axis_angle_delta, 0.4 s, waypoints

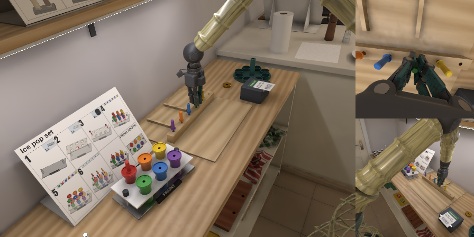R 791 -336 949, 0 -1 -100, -40 -92 0, 8. Base. Camera 493 711 1616, 29 -76 -58, -95 -30 -8

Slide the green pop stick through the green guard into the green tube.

position: -0.2 1.1 8.8; rotation: 0.02 -1.00 0.07 0.1; gripper: 0.0
base: 0.0 0.0 0.0
